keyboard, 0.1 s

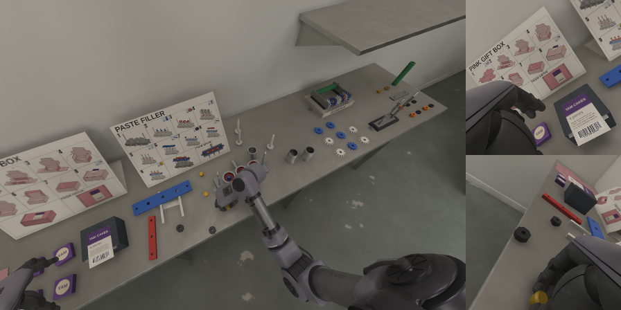R -22 759 220, 2 100 -4, -96 1 -29, 12, tips 15 32 125, 21 59 126, 5 59 125, -12 43 56, -28 41 51. L -456 560 -34, 0 100 0, 56 0 -83, 96, tips 15 12 123, 26 -105 124, 5 -106 125, -16 -106 122, -40 -102 103. Base. Head -34 58. Camera 776, 0 85 53, 100 0 0

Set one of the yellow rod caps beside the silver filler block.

R> x12 thumb -1 -9 3 index 1 5 2 middle 0 2 1
